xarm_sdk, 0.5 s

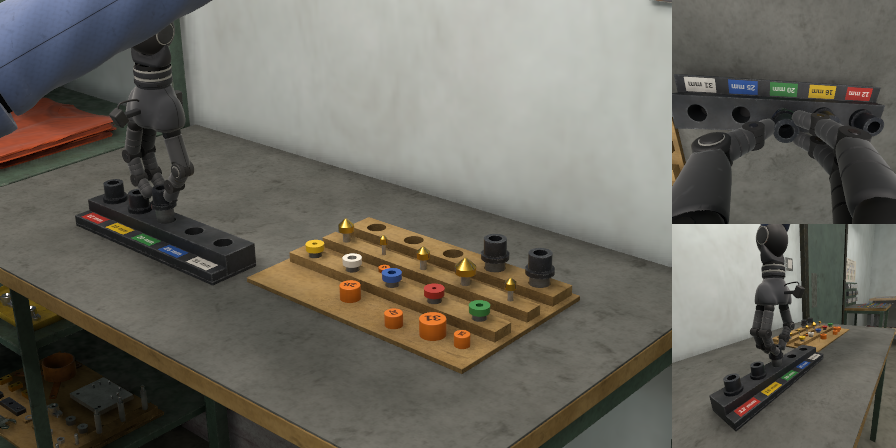R 607 73 100, 0 6 -100, -12 99 6, 21, tips 0 -23 176, 15 20 177, -15 23 178. Camera -223 -1445 751, 57 72 -39, 78 -63 -4
arm.set_servo_cartesian([607.3, 73.2, 99.8, 176.8, 0.3, -173.3])
arm.set_gripper_position(119)
arm.move_thumb(0.0, -22.7, 175.7)
arm.move_index(15.2, 19.6, 177.3)
arm.move_middle(-15.2, 22.8, 177.5)

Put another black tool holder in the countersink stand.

arm.set_servo_cartesian([607.9, 71.4, 76.7, 175.7, 0.0, -173.2])
arm.set_gripper_position(36)
arm.move_thumb(0.0, 3.8, 163.0)
arm.move_index(15.2, -0.1, 169.3)
arm.move_middle(-15.2, -2.1, 166.7)
